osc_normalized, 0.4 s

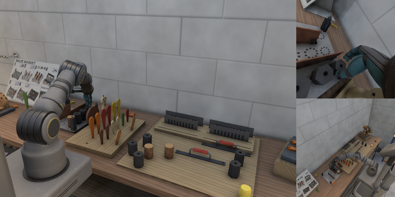R 628 267 84, -1 0 -100, 87 49 -1, 44, tips 13 11 105, 18 67 106, 4 67 105. Base. Camera -412 -593 657, 84 38 -38, 42 -91 1

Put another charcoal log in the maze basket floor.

[-0.005, -0.006, 0.563, 0.000, 0.000, -0.392, -0.24, 0.000, 0.000, 0.000, 0.005, 0.006, 0.000, 0.000, 0.006, 0.000, 0.000, 0.000, 0.000]
